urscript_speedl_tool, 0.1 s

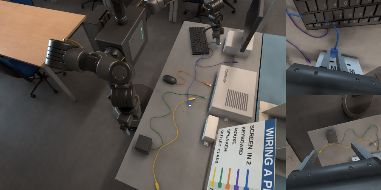R -112 692 298, 0 100 0, 37 0 93, 110. L 489 963 1039, 31 94 -13, 38 0 93, 20. Base. Camera 1868, -8 85 52, 100 10 0

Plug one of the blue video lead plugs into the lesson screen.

speedl(in_tool([0.000, 0.000, 0.000, 0.00, 0.00, 0.00]), a=5) # right
rq_move(0) # right
speedl(in_tool([-0.035, 0.001, 0.027, 0.00, 0.00, 0.00]), a=5) # left
rq_move(255) # left
set_base([0.000, 0.000, 0.00])
